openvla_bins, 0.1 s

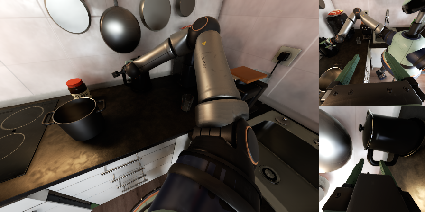R -190 -236 658, -35 -35 87, 17 89 43, 48. L -271 16 70, 80 6 59, 46 58 -67, 80. Camera 479, 0 -74 -67

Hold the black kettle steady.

126 125 133 134 129 129 153 128 128 128 128 128 128 255
